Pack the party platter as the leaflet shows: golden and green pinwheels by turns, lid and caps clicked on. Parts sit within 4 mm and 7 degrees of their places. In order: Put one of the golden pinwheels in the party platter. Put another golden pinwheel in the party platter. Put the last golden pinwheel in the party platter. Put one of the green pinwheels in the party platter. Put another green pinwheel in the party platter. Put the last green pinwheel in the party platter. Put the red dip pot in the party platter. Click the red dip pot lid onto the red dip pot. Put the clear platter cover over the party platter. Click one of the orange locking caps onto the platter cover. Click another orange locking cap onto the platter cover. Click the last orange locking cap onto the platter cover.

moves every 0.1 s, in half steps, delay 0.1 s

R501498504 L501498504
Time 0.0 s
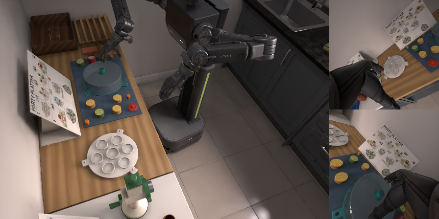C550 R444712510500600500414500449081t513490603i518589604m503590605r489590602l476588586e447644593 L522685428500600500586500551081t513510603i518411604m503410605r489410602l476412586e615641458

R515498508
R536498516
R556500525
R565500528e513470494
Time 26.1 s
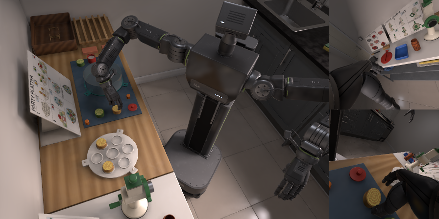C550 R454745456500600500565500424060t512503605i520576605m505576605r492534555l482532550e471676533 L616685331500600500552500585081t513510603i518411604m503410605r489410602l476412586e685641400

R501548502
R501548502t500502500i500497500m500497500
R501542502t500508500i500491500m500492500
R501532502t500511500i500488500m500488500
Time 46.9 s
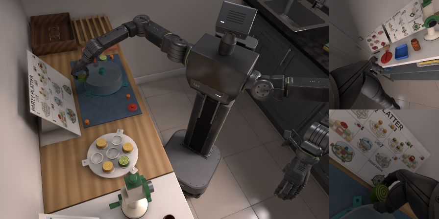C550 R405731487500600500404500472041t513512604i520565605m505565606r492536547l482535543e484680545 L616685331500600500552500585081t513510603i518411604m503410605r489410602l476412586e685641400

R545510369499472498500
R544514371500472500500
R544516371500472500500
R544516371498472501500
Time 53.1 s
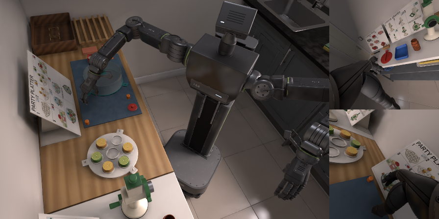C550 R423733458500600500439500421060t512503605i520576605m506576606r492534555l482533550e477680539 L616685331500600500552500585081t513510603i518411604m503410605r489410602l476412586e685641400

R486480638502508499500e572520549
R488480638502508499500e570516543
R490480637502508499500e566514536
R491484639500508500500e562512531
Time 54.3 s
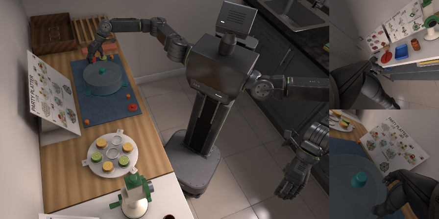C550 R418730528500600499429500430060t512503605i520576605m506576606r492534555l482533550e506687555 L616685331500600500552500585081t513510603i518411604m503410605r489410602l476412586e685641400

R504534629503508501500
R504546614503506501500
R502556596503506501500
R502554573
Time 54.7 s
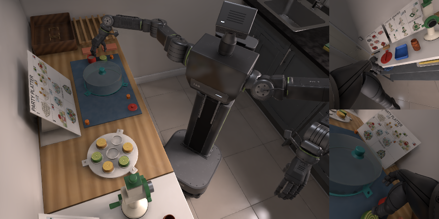C550 R419735551500600499426500433060t512503605i520576605m506576606r492534555l482533550e506690555 L616685331500600500552500585081t513510603i518411604m503410605r489410602l476412586e685641400

R502548554502504499500
R501530531
hold
hold
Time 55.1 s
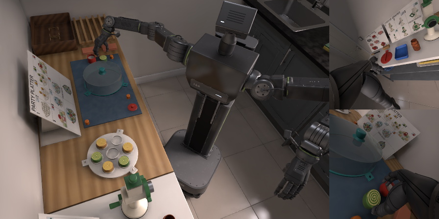C550 R419744562500600499425499434060t512503605i520576605m506576606r492534555l482533550e502693553 L616685331500600500552500585081t513510603i518411604m503410605r489410602l476412586e685641400

hold
hold
hold
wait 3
R501516497
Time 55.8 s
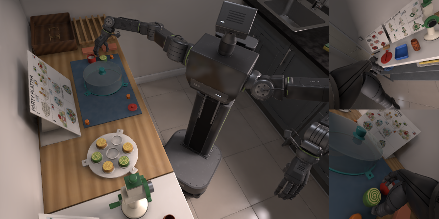C550 R419744562500600500424500435060t512503605i520576605m506576606r492534555l482533550e502693552 L616685331500600500552500585081t513510603i518411604m503410605r489410602l476412586e685641400

R501534497
R501548497
R501550497t501503500i500497500m500497500
R501542497t501508500i500492500m500492500
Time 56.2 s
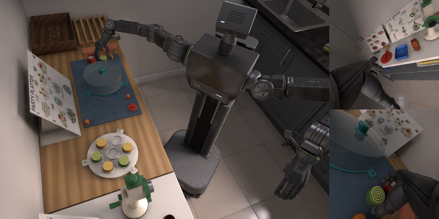C550 R419750562500600500424500435060t512503605i520576605m506576606r492534555l482533550e502695551 L616685331500600500552500585081t513510603i518411604m503410605r489410602l476412586e685641400

R502532499t500512500i500488500m500488500
R502518499t500511500i500488500m500488500
Rt500502500i499499500m500499499
Rt501507499i499499499m500498498r500500498l501500498
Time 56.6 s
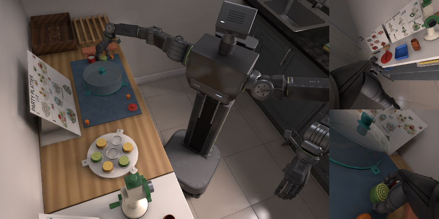C550 R419755561500600500424500435043t512511605i521566606m505566606r492534555l482533550e501698550 L616685331500600500552500585081t513510603i518411604m503410605r489410602l476412586e685641400

Rt501513498i499497499m500496498
Ri499495499m500494499r500500497
Rt501513498i499492500m500492499l501500498
Rr500500498
R500498500r500500498l500500498
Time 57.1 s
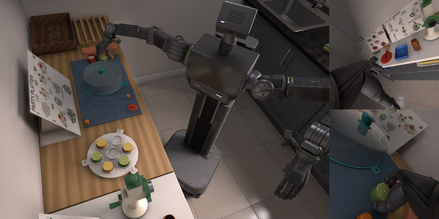C550 R419756562500600500424500435041t513513604i520566605m505567605r492534552l483533547e501698550 L616685331500600500552500585081t513510603i518411604m503410605r489410602l476412586e685641400

R499480498t501513498r500500498l500500498
R498458494500498500500
R492432481500494500500r500500498l500500498
R487414464500490500500
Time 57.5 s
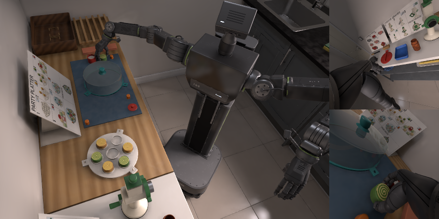C550 R419751561500600500425500434041t513513604i520566606m505566605r492534550l483533545e501697551 L616685331500600500552500585081t513510603i518411604m503410605r489410602l476412586e685641400

R482402441500486500500e498450515
R478400421500482500500r500501499l500501499e491442513
R474422397500476500500e485452505
R475450378498470501500
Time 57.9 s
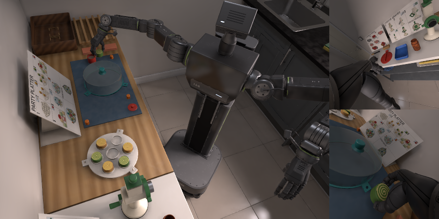C550 R415735551500600501431500428041t513513604i520566606m505566605r492534548l482533544e501689553 L616685331500600500552500585081t513510603i518411604m503410605r489410602l476412586e685641400

R478478367497468499500r499501499l500501499
R482492361497466499500
R490498359500466500500
R496498357498466501500
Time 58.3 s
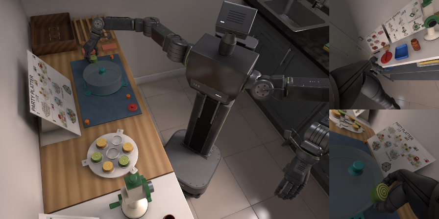C550 R412731528500600500446500416041t513513604i520566606m505566605r491535548l482535543e496686552 L616685331500600500552500585081t513510603i518411604m503410605r489410602l476412586e685641400

R502498357498466501500
R506498358498466501500
R513498358500466500500
R519500358500466500500
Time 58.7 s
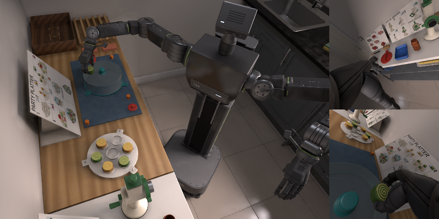C550 R412731503500600500464501407041t513513604i520566606m505566605r491535547l482535543e489685548 L616685331500600500552500585081t513510603i518411604m503410605r489410602l476412586e685641400

R523500359498466501500
R530502361498466501500
R535506364498466501500
R540512364498466501500
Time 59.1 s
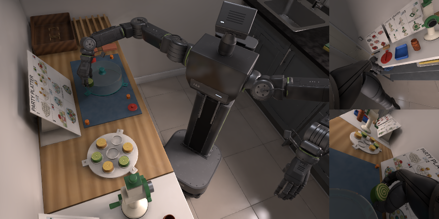C550 R417731479500600501484501401041t513513604i520566606m505566605r491535547l482535543e481682542 L616685331500600500552500585081t513510603i518411604m503410605r489410602l476412586e685641400

R545518367498466501500e446484448
R552520369498466501500e447482443
R557522372498466501500e447480437
R562520374498466501500
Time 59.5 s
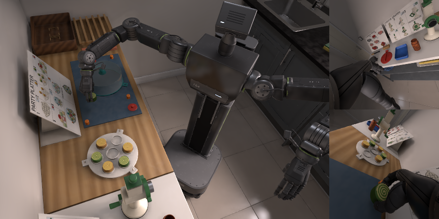C550 R425735456500600501504501400041t513513604i520566606m505566605r491535547l482535543e472679533 L616685331500600500552500585081t513510603i518411604m503410605r489410602l476412586e685641400

R567522379498466501500
R572522381498468501500
R580522385498468501500
R585522388498466501500
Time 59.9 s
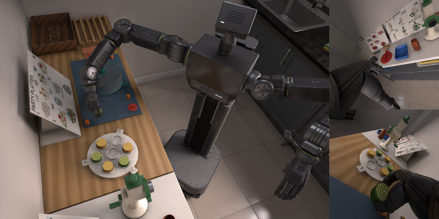C550 R436739435500600501524501403041t513513604i520566606m505566605r491535547l482535543e463674520 L616685331500600500552500585081t513510603i518411604m503410605r489410602l476412586e685641400

R589524395498466501500
R591526403498468501500t500513498i500493499r500501499
R583530418497472499500
R572534436498478501500
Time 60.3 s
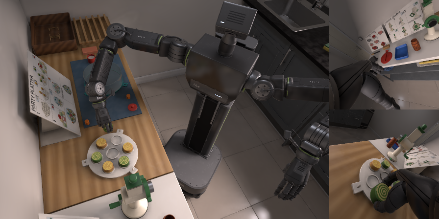C550 R452744417500600501543501410041t513513604i520566606m505566605r491536547l482535543e457671504 L616685331500600500552500585081t513510603i518411604m503410605r489410602l476412586e685641400

R552536457498484501500
R534534475498490501500
R517524488
hold
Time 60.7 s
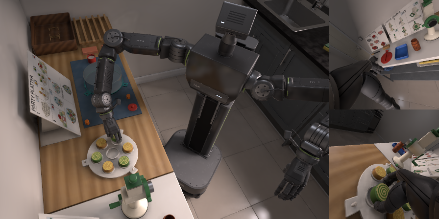C550 R461750409500600500551500414041t512512604i521566606m506566605r491536547l482535543e454672494 L616685331500600500552500585081t513510603i518411604m503410605r489410602l476412586e685641400

hold
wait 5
R501498504
hold
hold
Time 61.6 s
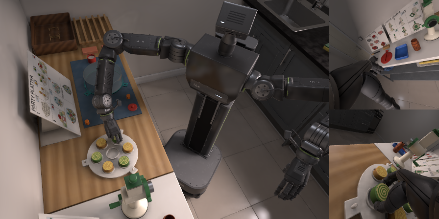C550 R461751409500600500551500414041t512512604i521566606m506566605r491536547l482535543e454673493 L616685331500600500552500585081t513510603i518411604m503410605r489410602l476412586e685641400

hold
R500502500
R499508498
R499512498t502514498m499494499
R500514500t501510499i499495499m500495500
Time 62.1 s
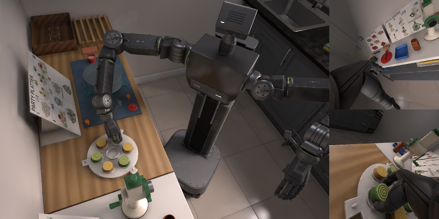C550 R461751409500600500551500414041t512512604i521566606m506566605r491536547l482535543e454673492 L616685331500600500552500585081t513510603i518411604m503410605r489410602l476412586e685641400

R501514502t500503500i500498500m500498500
R501512502t500499500i500501500m501500500
R501508502t500499500i500501500m500501499
Rt500499500i500502500m500502500
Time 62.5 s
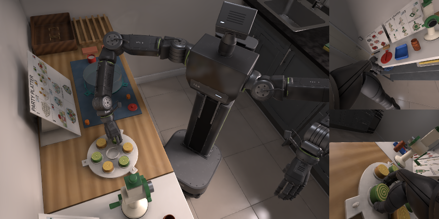C550 R461754409500600500551500414043t512511604i521566606m505567606r491536547l482535543e454674491 L616685331500600500552500585081t513510603i518411604m503410605r489410602l476412586e685641400

Rt500498500i500502500m500503500
Rt500496500i500504500m500504500
hold
R501496502t500498500m500501500r500499503l500500502
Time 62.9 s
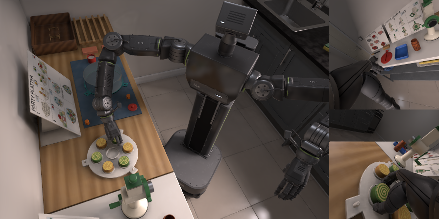C550 R461755409500600500551500414049t512508604i521569606m506570605r491536547l482535543e454674491 L616685331500600500552500585081t513510603i518411604m503410605r489410602l476412586e685641400

R501478502l500499503e499486503
R495458506500502500500r500498506l500498505
R478442517500510500500i499500500l500499503
R456440533500518500500t500498500i499503500m500503500r500500503
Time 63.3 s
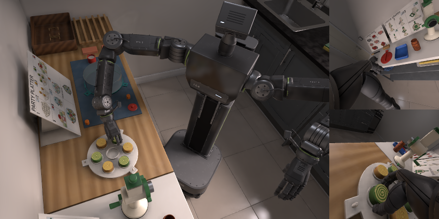C550 R461752409500600500551500414053t512506604i521571605m506571605r492534550l482533546e454672492 L616685331500600500552500585081t513510603i518411604m503410605r489410602l476412586e685641400

R430452553500530500500t500495500i499506500m500506500r500500502l501500501
R411466571500540500500r500500502l501500501
R405478586500546500500i500503500l500500501
R404482595500546500500r500500501l500500501
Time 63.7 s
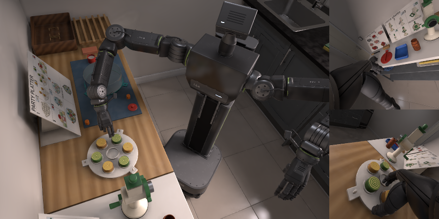C550 R450743416500600500537500407061t512503605i520576606m506576605r492534554l482533548e456671503 L616685331500600500552500585081t513510603i518411604m503410605r489410602l476412586e685641400

R409482599502546499500l500500501
R414480602502546499500
R419482604502548499500l500500501
R422482608500548500500
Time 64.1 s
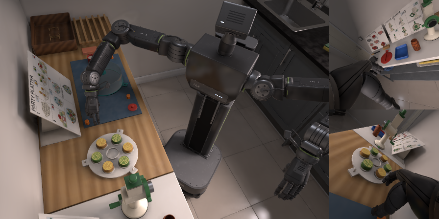C550 R434740432501600500510500400063t512501604i520577606m506577605r492534555l482533549e461674518 L616685331500600500552500585081t513510603i518411604m503410605r489410602l476412586e685641400

R428482612501546502500
R431482615501546502500
R436482618501546502500e544518555
R440482619500548500500l501500500
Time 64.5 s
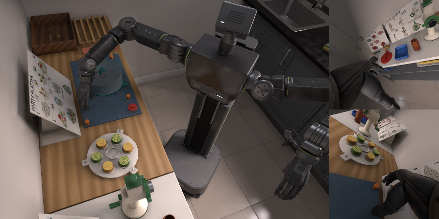C550 R420737451500600499481500402063t512501604i520577606m506577605r492534555l482533550e469676529 L616685331500600500552500585081t513510603i518411604m503410605r489410602l476412586e685641400

R445484621500548500500
R450486624502546499500
R455490627503546501500
R460494628503546501500
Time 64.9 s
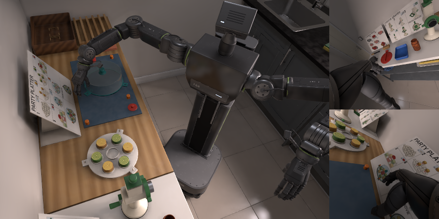C550 R410734472501600499454500411063t512501604i520577606m506577605r492534555l482533550e476678538 L616685331500600500552500585081t513510603i518411604m503410605r489410602l476412586e685641400

R464498628501548502500
R469498629500548500500e539508530
R473500630500548500500
R477498630502546499500
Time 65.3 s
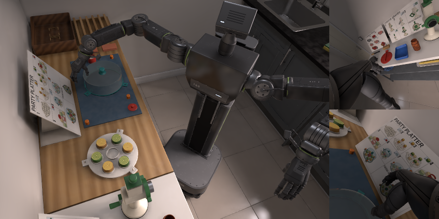C550 R403734494500600499431500427063t512501604i520577606m506577605r492534555l482533550e483679544 L616685331500600500552500585081t513510603i518411604m503410605r489410602l476412586e685641400

R482498631503546501500
R486500632503546501500
R491500633501546502500
R495504631500546500500
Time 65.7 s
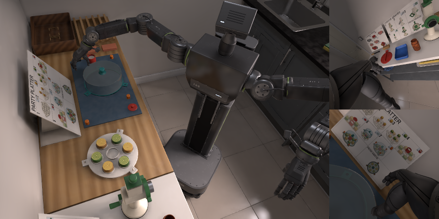C550 R399734517500600499414500449063t512501604i520577606m506577605r492534555l482533550e489679548 L616685331500600500552500585081t513510603i518411604m503410605r489410602l476412586e685641400

R501516632502548499500
R506530628502546499500
R512538620503542501500
R513540605501538502500e513518507
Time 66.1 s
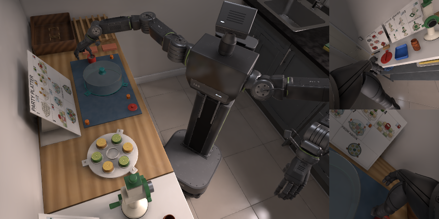C550 R398736540501600499403501475063t512501604i520577606m506577605r492534555l482533550e492679551 L616685331500600500552500585081t513510603i518411604m503410605r489410602l476412586e685641400

R514536586501532502500e512518505
R514532565502524499500
R510518539502514499500
hold
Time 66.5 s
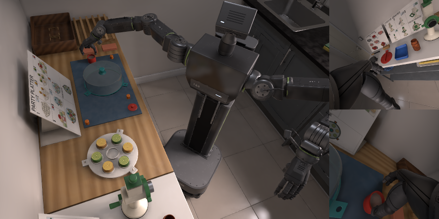C550 R400743556500600499400500495063t512501604i520577606m506577605r492534555l482533550e495682552 L616685331500600500552500585081t513510603i518411604m503410605r489410602l476412586e685641400

hold
hold
R502500499
R502502499
R501514497
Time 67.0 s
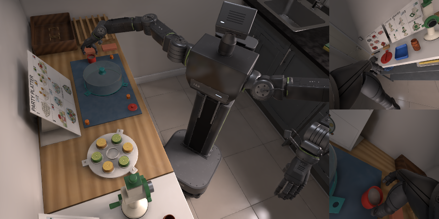C550 R401744558500600500400500498063t512501604i520577606m506577605r492534555l482533550e495682552 L616685331500600500552500585081t513510603i518411604m503410605r489410602l476412586e685641400

R501526497
R501536497
R501538497t500503500i500498500m500497500
R501534497t500508500i500493500m500492500
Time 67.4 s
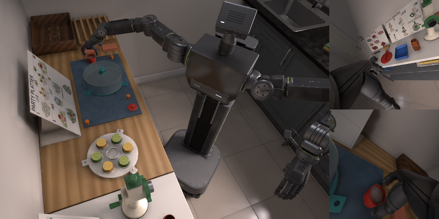C550 R401747558500600500400500498063t512501604i520577606m506577605r492534555l482533550e494684551 L616685331500600500552500585081t513510603i518411604m503410605r489410602l476412586e685641400

R501526497t500512500i500489500m500488500
Rt500512500i500489500m500489500
Rt500499500i500496500m499500500
Rt501504500i500500499m500498500
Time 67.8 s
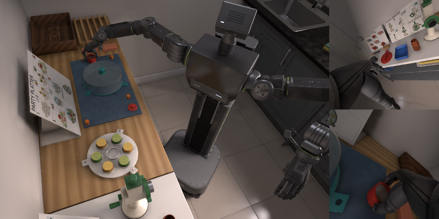C550 R401752558500600500400500498047t512509605i520569606m505569606r492534555l482533550e494686550 L616685331500600500552500585081t513510603i518411604m503410605r489410602l476412586e685641400

Rt501510499i500498500m500496499r500500498l500500498
Rt501515498i499496499m500493498
Ri499495500r500500497
Rt501515498i499493499m500491498l501500498
Rr500500498
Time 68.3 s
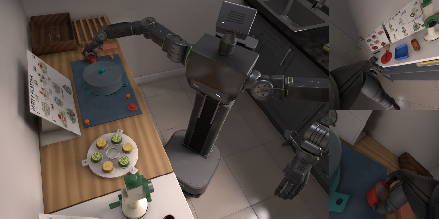C550 R401753558500600500400500498046t513510604i520569605m505569605r492534553l482533548e494686550 L616685331500600500552500585081t513510603i518411604m503410605r489410602l476412586e685641400

Rr500500498l500500498
R502502499r500500498l500500498
hold
Rt500514499r500500498l500501498
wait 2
R501480497m500492499r500501499l500501499
R502458493500498500500
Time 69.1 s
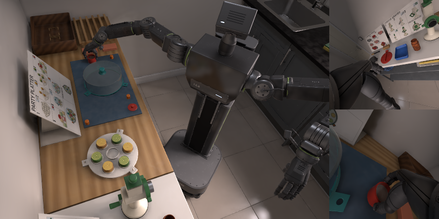C550 R401753558500600500400500498046t512510605i520568605m505568605r492533549l482534544e494686550 L616685331500600500552500585081t513510603i518411604m503410605r489410602l476412586e685641400

R504432478501494502500
R504416459501488502500
R510404436500480500500t500515498r500501499
R512404417500474500500
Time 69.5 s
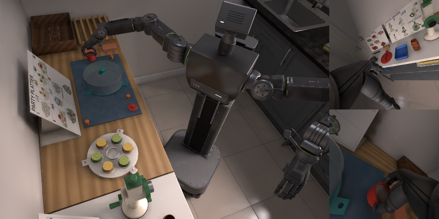C550 R401743555500600500400500495046t512510605i520568605m505568605r492534548l482535543e496681552 L616685331500600500552500585081t513510603i518411604m503410605r489410602l476412586e685641400

R514422395500468500500
R517446380500462500500
R519470366497458499500
R522486361497456499500
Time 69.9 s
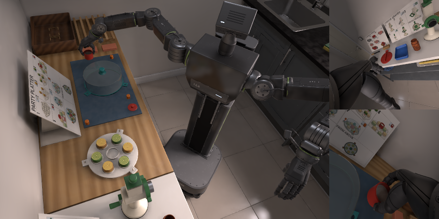C550 R403730538500600501403500478046t512510605i520568605m505569605r492535547l482535543e498674554 L616685331500600500552500585081t513510603i518411604m503410605r489410602l476412586e685641400

R523496359497456499500e482508491
R526500360497456499500
R528500360497456499500
R530500361498456501500
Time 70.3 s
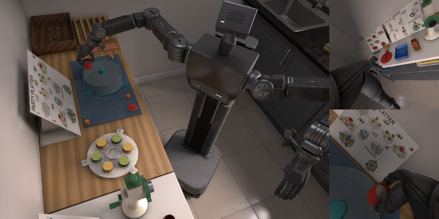C550 R407728514500600500411500454046t512510605i520568605m505569605r492535547l482535543e496674553 L616685331500600500552500585081t513510603i518411604m503410605r489410602l476412586e685641400

R532498360498456501500
R534498360498456501500
R537500361499456498500
R539502362499456498500e446508462
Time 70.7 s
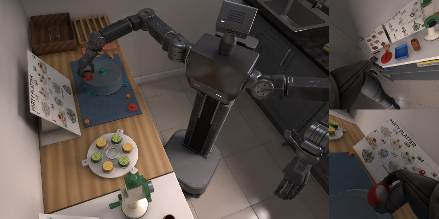C550 R413728490500600500426500432046t512510605i520568605m505569605r492535547l482535543e489674549 L616685331500600500552500585081t513510603i518411604m503410605r489410602l476412586e685640400

R542506366500456500500
R543510367498456501500
R545514369498456501500
R548516370498456501500
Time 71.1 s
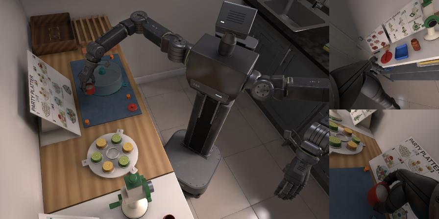C550 R420729467500600501447501415046t512510605i520568605m505569605r492535547l482535543e480674542 L616685331500600500552500585081t513510603i518411604m503410605r489410602l476412586e685641400

R552518371498458501500
R555518372498458501500
R557518374499458498500
R560518375499458498500t502514498r499501500
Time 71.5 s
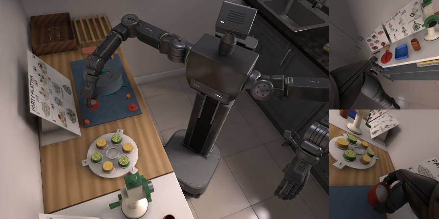C550 R429733444500600500470500405046t512510605i520568605m505569605r492535547l482535543e469673530 L616685331500600500552500585081t513510603i518411604m503410605r489410602l476412586e685641400

R562518374500456500500
R564518376498456501500
R565516379498458501500
R568516381498458501500e463502388
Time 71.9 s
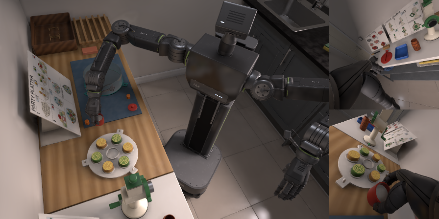C550 R439736422500600501496501400046t513510604i520568605m505568605r491536547l482535543e460673513 L616685331500600500552500585081t513510603i518411604m503410605r489410602l476412586e685641400

R570518382498458501500e472502381
R570518386498460501500e479506379
R562524401498464501500e488510393
R551530421498472501500
